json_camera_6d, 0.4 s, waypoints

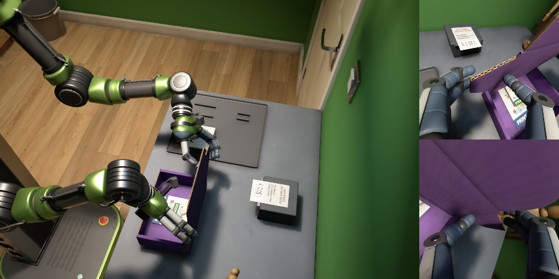R -62 235 922, 67 68 30, 33 8 -94, 48, tips 0 -33 145, 12 32 147, -12 32 147. L -7 60 1085, 54 84 10, -67 49 -56, 47, tips 0 33 146, 12 -31 146, -12 -31 146. Base. Camera 1062, 0 -60 -80
{"right": {"position": [-0.062, 0.235, 0.922], "rotation": [0.660, -0.732, 0.168, 0.332, 0.084, -0.940], "gripper": 0.048, "thumb": [0.000, -0.033, 0.145], "index": [0.012, 0.032, 0.147], "middle": [-0.012, 0.032, 0.147]}, "left": {"position": [-0.007, 0.060, 1.085], "rotation": [0.516, -0.238, -0.823, -0.666, 0.492, -0.560], "gripper": 0.047, "thumb": [0.000, 0.033, 0.146], "index": [0.012, -0.031, 0.146], "middle": [-0.012, -0.031, 0.146]}, "base": [0.000, 0.000, 0.000]}

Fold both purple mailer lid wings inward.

{"right": {"position": [-0.066, 0.237, 0.934], "rotation": [0.743, -0.642, -0.189, 0.007, 0.291, -0.957], "gripper": 0.048, "thumb": [0.000, -0.034, 0.146], "index": [0.012, 0.032, 0.147], "middle": [-0.012, 0.032, 0.147]}, "left": {"position": [-0.018, 0.064, 1.082], "rotation": [0.648, -0.479, -0.591, -0.311, 0.542, -0.781], "gripper": 0.048, "thumb": [0.000, 0.033, 0.146], "index": [0.012, -0.032, 0.146], "middle": [-0.012, -0.032, 0.146]}, "base": [0.000, 0.000, 0.000]}
